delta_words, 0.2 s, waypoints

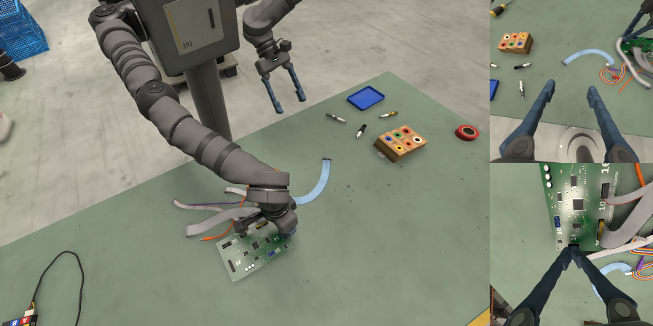R 57 653 201, 19 98 -6, -54 15 83, 0. L 102 524 579, 39 75 -54, -88 13 -45, 70. Camera 692, -7 83 56, 100 9 0

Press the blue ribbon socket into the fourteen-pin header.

R down 20 tipaway 0 L right 1 down 1 near 1 tipaway 0
